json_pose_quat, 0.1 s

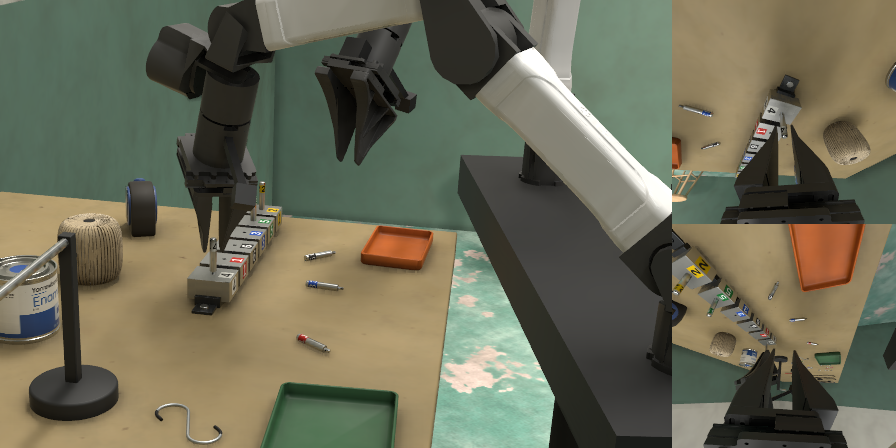R 356 -96 142, 37 51 -78, -82 58 0, 24. L 515 49 71, 18 -29 -94, 94 34 7, 18. Camera 419 1121 461, -4 -95 -32, -100 2 4
{"right": {"position": [0.356, -0.096, 0.142], "rotation": [0.297, -0.433, 0.837, 0.153], "gripper": 0.024}, "left": {"position": [0.515, 0.049, 0.071], "rotation": [0.159, 0.572, 0.802, -0.067], "gripper": 0.018}}

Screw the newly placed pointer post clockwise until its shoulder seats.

{"right": {"position": [0.356, -0.096, 0.141]}, "left": {"position": [0.516, 0.047, 0.068], "rotation": [0.167, 0.463, 0.869, -0.057]}}
